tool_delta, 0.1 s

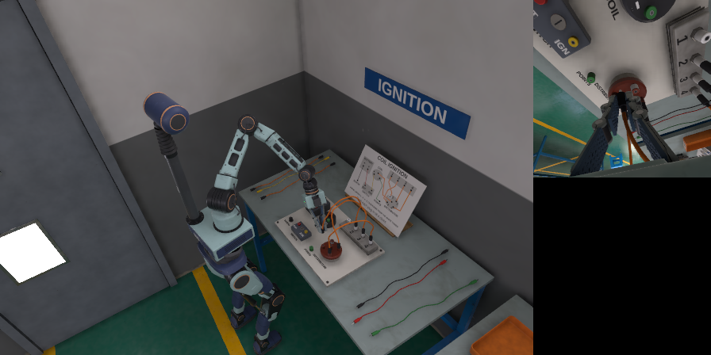R 78 1376 1208, 16 89 -42, 95 -2 32, 14. Base. Camera 1518, -9 65 76, 99 14 0

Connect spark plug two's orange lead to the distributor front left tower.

R472483521500486499486 B500500500
